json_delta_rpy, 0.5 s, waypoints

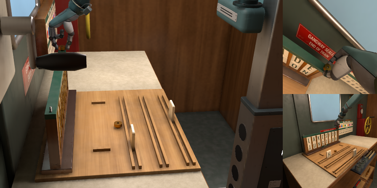R 132 763 207, 0 0 -100, 12 99 0, 11, tips 14 28 124, 15 63 125, 6 44 67. Base. Camera -1088 666 597, 89 -15 -43, -15 -99 3

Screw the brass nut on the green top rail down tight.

{"arm": {"position": {"x": 2.3, "y": -1.5, "z": -0.4}, "rotation": {"roll": 2.6, "pitch": 19.6, "yaw": -24.6}, "grip": 0.00, "thumb": {"thumb_x": 3.1, "thumb_y": 13.0, "thumb_z": -2.9}, "index": {"index_x": 1.8, "index_y": -13.4, "index_z": -4.0}, "middle": {"middle_x": 0.0, "middle_y": 1.0, "middle_z": -3.4}}}
